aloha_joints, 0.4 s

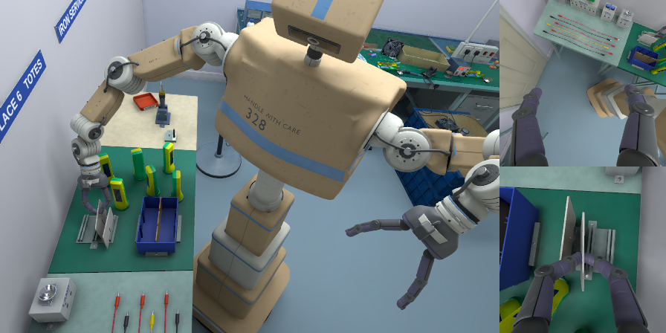R joints 42 52 -84 51 -29 21 137, 391 -432 88, 30 38 -87, 69 -72 -8, 0, tips 0 -6 144, 0 6 145. L joints 31 116 9 144 -60 33 -136, 279 338 566, 42 -27 -87, -44 -90 7, 126, tips 0 75 146, 0 -74 147. Torso joints 735. Base. Camera 669 205 1076, -61 -27 -74, -56 81 17
[0.534, 2.018, 0.161, 2.506, -1.052, 0.581, -2.369, 1.00, 0.000, 0.075, 0.146, 0.000, -0.074, 0.147, 0.726, 0.907, -1.467, 0.895, -0.501, 0.375, 2.388, 0.00, 0.000, -0.006, 0.144, 0.000, 0.006, 0.145, 0.735, 0.000, 0.000, 0.000]

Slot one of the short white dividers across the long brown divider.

[0.535, 2.018, 0.161, 2.507, -1.053, 0.581, -2.369, 1.00, 0.000, 0.075, 0.146, 0.000, -0.074, 0.147, 0.838, 1.127, -1.464, 1.274, -0.591, 0.248, 2.501, 0.00, 0.000, 0.016, 0.131, 0.000, -0.028, 0.122, 0.735, 0.000, 0.000, 0.000]
